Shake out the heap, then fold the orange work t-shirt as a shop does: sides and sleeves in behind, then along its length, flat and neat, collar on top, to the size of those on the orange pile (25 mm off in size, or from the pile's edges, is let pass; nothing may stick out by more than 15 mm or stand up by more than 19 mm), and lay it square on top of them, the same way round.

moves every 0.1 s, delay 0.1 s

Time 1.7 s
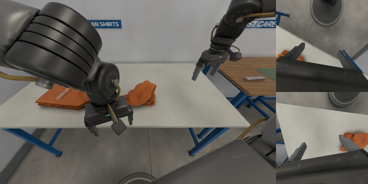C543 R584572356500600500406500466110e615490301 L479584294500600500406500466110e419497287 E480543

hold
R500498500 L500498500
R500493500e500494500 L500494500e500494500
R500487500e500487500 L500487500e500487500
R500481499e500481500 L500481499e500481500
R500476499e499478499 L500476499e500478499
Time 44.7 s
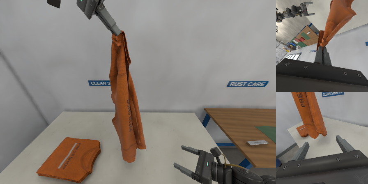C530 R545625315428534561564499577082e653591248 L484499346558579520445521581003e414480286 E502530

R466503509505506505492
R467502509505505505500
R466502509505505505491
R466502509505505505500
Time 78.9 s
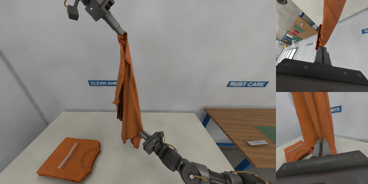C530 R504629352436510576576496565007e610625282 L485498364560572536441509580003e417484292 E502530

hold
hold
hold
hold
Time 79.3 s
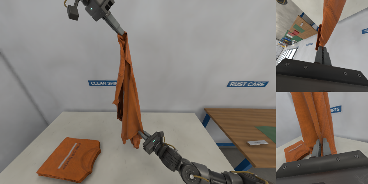C530 R504629352436510576576496565009e610625282 L485498364560572536441509580003e417484292 E502530

hold
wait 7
R501500499
hold
hold
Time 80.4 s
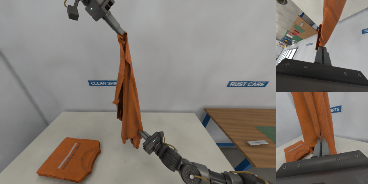C530 R504629352436510576576496565004e611625282 L485498364560572536441509580003e417484292 E502530

hold
hold
R505497499500499499500 L500499502501500500500
R511495499501499498500 L500500504502500501500
R519492500501498496500 L501500506503501502500
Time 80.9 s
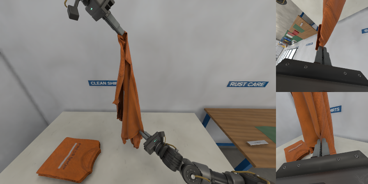C530 R506628352436511576576495565004e613623282 L485498365559572537441508580003e417484292 E502530

R525490500501498495500e528475503 L502500508504502502500
R531487501501497493500e533467503 L503500510505502502500
R534485501501497492500 L502501511506502503500
R535483503501497492500 L501500512506502503500
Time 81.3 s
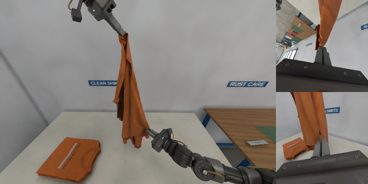C530 R518623352434516574573487567004e625612282 L485499369558571540443500582003e419484293 E502530

R534483503501496492500 L501500511506503502500
R534483503501496492500 L501500510506503502500
R534482503501497492500 L501500510507502503500
R533482504502498491500 L501499510507502503500
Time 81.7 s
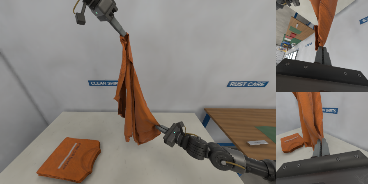C530 R532616353433522571568478570004e638597279 L486499374557570544447491584003e421485294 E502530

R532481505502499490500 L502499509507502503500
R532481506502500490500 L501499509506502504500
R532480508501502490500 L501499509506502504500
R532480509501502490500 L501499509507501504500
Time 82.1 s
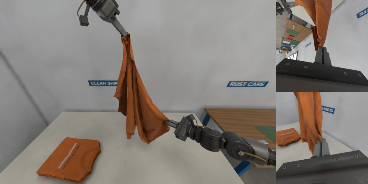C530 R545608356437529572564467569004e646584276 L486499378554569548450481584003e423485295 E502530

R532480510502503489500 L501499509507501504500
R532479511502503489500 L501499508507502504500
R531479512502502489500e507474495 L501498508506502503500
R531478513502502489500e507474495 L502499508506501503500
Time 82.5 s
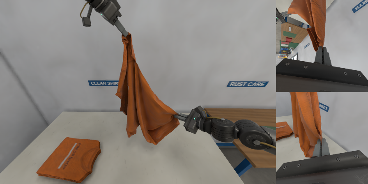C530 R559600361444536575561456566004e650573272 L487499381552567553453470583003e425485295 E502530

R530478514502502489500 L502499508507501504500
R530477515502503489500 L501499507507501504500
R530476516502503489500 L501498507507502504500
R529476517502503489500 L501498507506502504500
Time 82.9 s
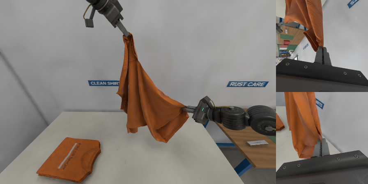C530 R571591367453542578555445563004e651565271 L488498385549565558457460581003e425485295 E502530

R528476517502503489500 L501498507506501504500
R525478516502502490500 L501498506506501503500
R522480514501502492500 L502498504506501503500
R516484511501502494500 L501498503504501502500
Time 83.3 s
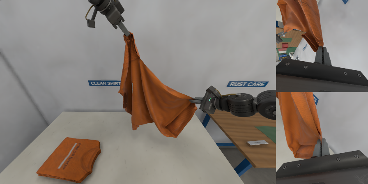C530 R582582373462546580549437560004e651559273 L489498387547562563460452578003e426485295 E502530

R510488508501501495500 L500498501503501501500
R505494504
hold
hold
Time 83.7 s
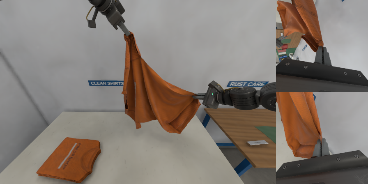C530 R585579376464547581547434559004e650558274 L489498388547561564461449577003e426485295 E502530

hold
L500500500500500501500
hold
hold
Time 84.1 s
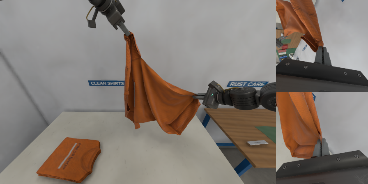C530 R585579376464547581547434559004e650558274 L489498388546562564462449577003e426485295 E502530

hold
hold
R496504500500500501500
R492509500500500503500
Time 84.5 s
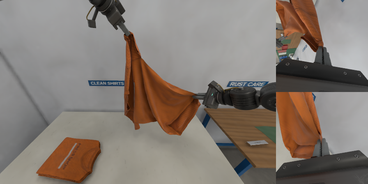C530 R584579376464547581548435559004e650558274 L489498388546562564462449577003e426485295 E502530

R487516499500499505500
R483520499500499507500
R478525499499499508500
R474527499499499509500
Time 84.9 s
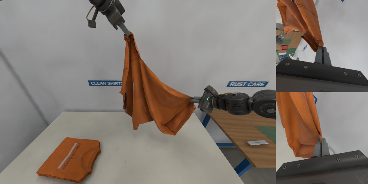C530 R578587376459544580553440560004e649563275 L489498388546562564462449577003e426485295 E502530

R472528499499498510500
R471527498499498510500e494519507
R472526498499498510500e494518507
R471524498499499511500
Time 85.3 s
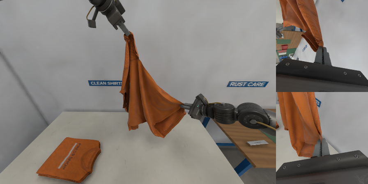C530 R566598375451539578559449563004e647571278 L489498388546562564462449577003e426485295 E502530

R470524498499499511500
R469523498499499511500
R470521499500498510500
R469520499499498510500
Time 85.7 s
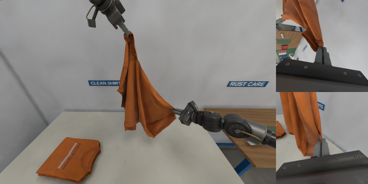C530 R554608375444532577565459564004e642581282 L489497388546562564462449577003e427485295 E502530

R468519498499499510500
R468518497499499511500
R468518498498498511500
R467517498498497511500
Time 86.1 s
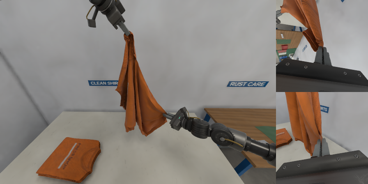C530 R541615374438525575569471567003e636592286 L489497388546562564462449577003e427485295 E502530

R465515498498497511500
R465515497497498511500
R464514497497498511500e476522510
R464512497497498510500
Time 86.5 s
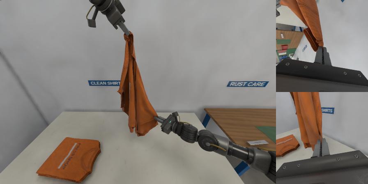C530 R526622373432518571570484570003e627602290 L489497388546562564462449577003e427485295 E502530

R467510498498498510500
R471509498498498509500
R478506498499498507500
R485504499499499505500
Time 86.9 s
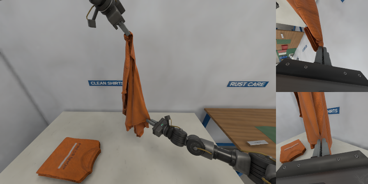C530 R514626373428511569569494572003e618609292 L489498388546562564462449577003e427485295 E502530

R492502499
hold
hold
hold
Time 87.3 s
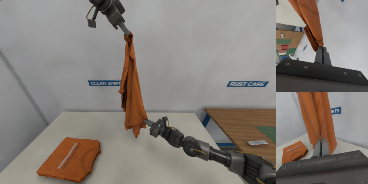C530 R512626372428510569569496573003e616611292 L489497388546562564462449577003e427485295 E502530

hold
R500500500499500500540
R500499500499500500540
R500499500500500500540
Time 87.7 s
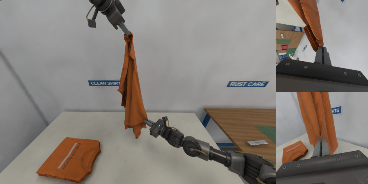C530 R512626372428511569569496573018e616611293 L489497388546562564462449577003e426485295 E502530

R501500500500500500531
hold
hold
R501499498
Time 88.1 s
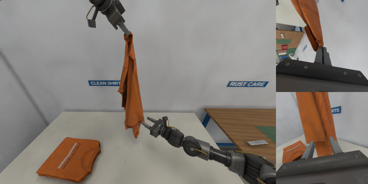C530 R512626373428511569569497573049e616611293 L489497388546562564462449577003e426485295 E502530

R506498494
R511498489
R513498487
R511498488
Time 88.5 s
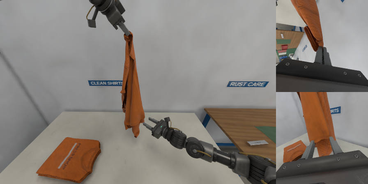C530 R516626369428511569569496572049e620610289 L489498388546562564462449577003e427485295 E502530

R506498493
hold
R499500500
hold
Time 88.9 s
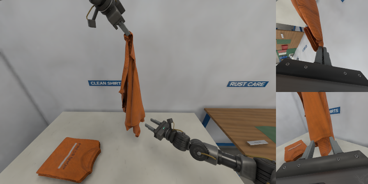C530 R517625367428511569569496573049e622610288 L489497388546562564462449577003e426485295 E502530

hold
hold
hold
hold
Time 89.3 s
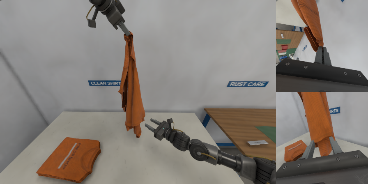C530 R517625367428511569569497573049e622610288 L489497388546562564462449577003e426485295 E502530

hold
hold
hold
hold
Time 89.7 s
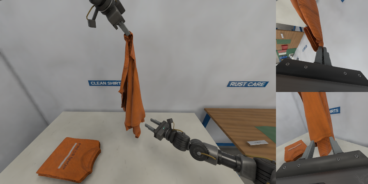C530 R517625367428511569569497573049e622610288 L489498388546562564462449577003e427485295 E502530

hold
hold
hold
hold
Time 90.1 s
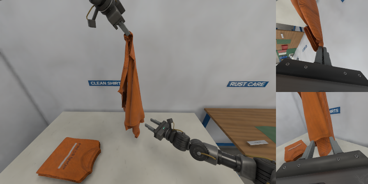C530 R517625367428511569569497573049e622610288 L489497388546562564462449577003e426485295 E502530

hold
hold
hold
hold
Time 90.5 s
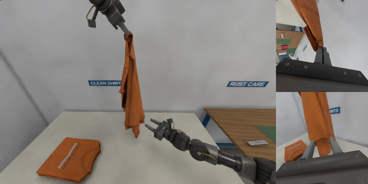C530 R517625367428511569569497573049e622610288 L489497388546562564462449577003e427485295 E502530

hold
hold
hold
hold
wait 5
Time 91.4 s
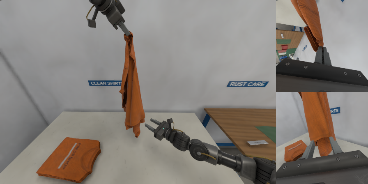C530 R517625367428511569569497573049e622610288 L489497388546562564462449577003e426485295 E502530

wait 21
R502500501500498500500
R503500503500496500497
R505500506501494500500
R506501507501492500500
R507501508500489500497
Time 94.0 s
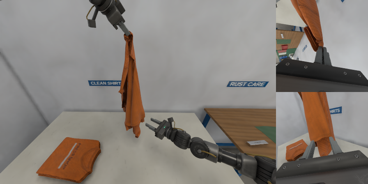C530 R519625369424510564564496577046e623607289 L489497388546562564462449577003e427485295 E502530

R507500510500488500494
R506501511500487500500
R504501511500487500500
R502500511500488500500
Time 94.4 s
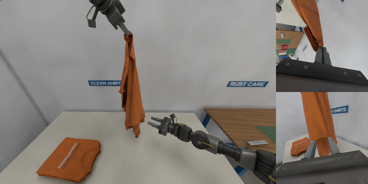C530 R521626373414510550550496587040e622602294 L489497388546562564462449577003e426485295 E502530

R500501510500488500495
R499501510500487500500
R499501510500487499500
R497501511500488499500
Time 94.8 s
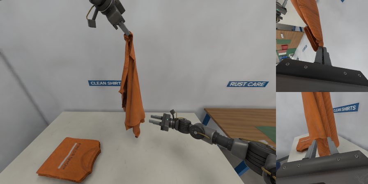C530 R521626378406510533533496594035e617598301 L489497388546562564462449577003e426485295 E502530

R496502511500488500495
R495502511500488500500
R495502511500488500500
R494502510500489499500
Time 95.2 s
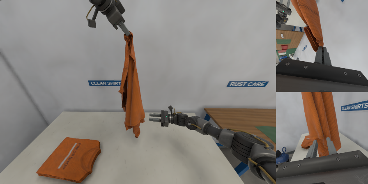C530 R520627382402510517517496599030e606594310 L489497388546562564462449577003e426485295 E502530

R494502508500490499497
R495500507500492500500 L500499499
R496500504500495500500
R498500502
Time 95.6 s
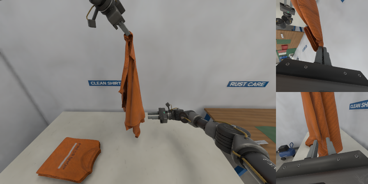C530 R518628386401510504503496600027e594592316 L489497388546562564462449577003e427485295 E502530

hold
hold
hold
hold
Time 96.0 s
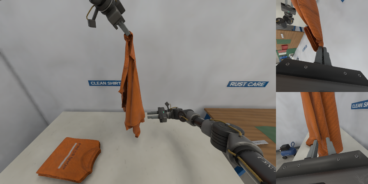C530 R518628386401510503502496600027e593591316 L489497388546562564462449577003e426485295 E502530

hold
hold
hold
hold
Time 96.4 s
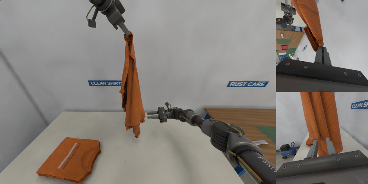C530 R518628386401510503503496600027e593591316 L489497388546562564462449577003e427485295 E502530

hold
hold
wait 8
R499500498
R498499496
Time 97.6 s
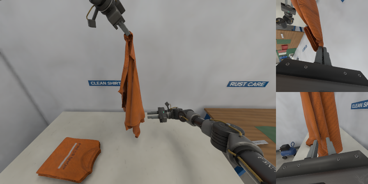C530 R518628386401510503503496600027e593591316 L489497388546562564462449577003e427485295 E502530

R496499495
R495500494
R493500495
R491500497
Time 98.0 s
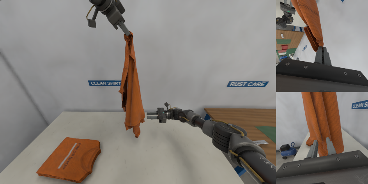C530 R516628384401510503503496600027e595592315 L489497388546562564462449577003e427485295 E502530

R489500498
R489500499
R492500497
R494499495
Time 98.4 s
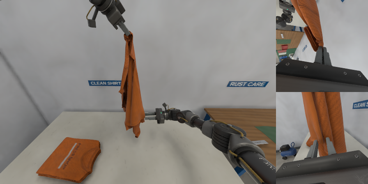C530 R512628383401510503503496600027e594592315 L489497388546562564462449577003e427485295 E502530

R497499492
R498499491
R499500491
R499500494
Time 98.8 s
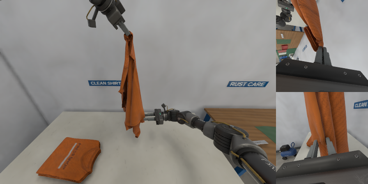C530 R510628380401510503503496600027e597593314 L489497388546562564462449577003e426485295 E502530

R500500497
hold
hold
R500499499
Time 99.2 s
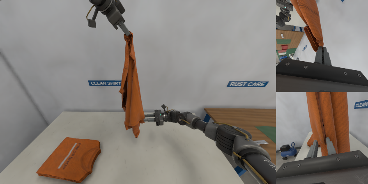C530 R510628379401510503503496600027e598593314 L489497388546562564462449577003e427485295 E502530

hold
hold
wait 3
R500500498
R499500497
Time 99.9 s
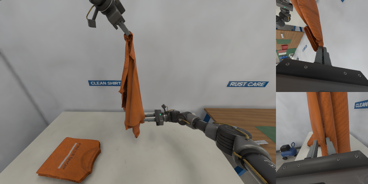C530 R510628379401510503503496600027e598593313 L489497388546562564462449577003e427485295 E502530

R499500495
R499500493
R499500492
R499500491
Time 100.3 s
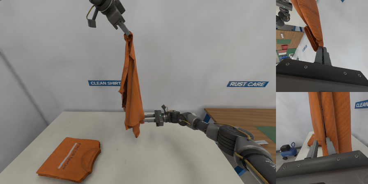C530 R510628377401510503503496600027e601594312 L489497388546562564462449577003e427485295 E502530

R499499490
R499500490
R499500491
R499500493
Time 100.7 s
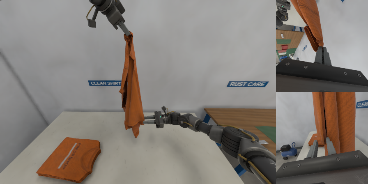C530 R509628373401510503503496600027e604594311 L489497388546562564462449577003e427485295 E502530

R499499495
R499499496
hold
hold
